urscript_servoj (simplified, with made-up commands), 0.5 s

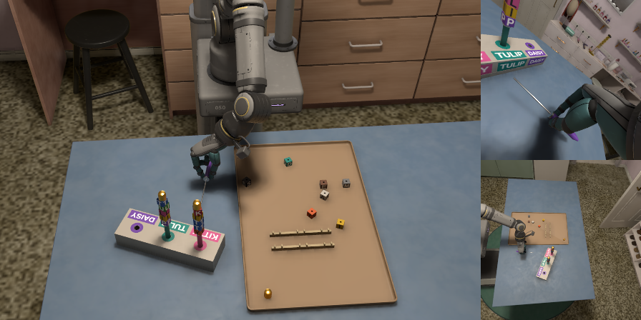R joints -8 26 -7 106 140 -59 -49, 469 -91 890, 11 -1 -99, -20 -98 -2, 1, tips 12 28 105, 14 46 105, 6 37 54. Torso joints 514. Base. Camera 1371 -81 1852, -70 5 -71, 8 100 0
servoj([-0.1417, 0.4595, -0.1186, 1.8546, 2.4421, -1.0215, -0.8609])
rq_move(253)
set_thumb([0.012, 0.028, 0.105])
set_index([0.014, 0.046, 0.105])
set_middle([0.006, 0.037, 0.054])
set_torso([0.514])
set_base([0.000, 0.000, 0.0000])

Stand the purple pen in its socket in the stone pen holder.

servoj([-0.1516, 0.2954, -0.2482, 2.0550, 2.0692, -0.6266, -0.4872])
rq_move(255)
set_thumb([0.014, 0.043, 0.101])
set_index([0.016, 0.033, 0.100])
set_middle([0.006, 0.038, 0.052])
set_base([0.000, 0.000, 0.0001])
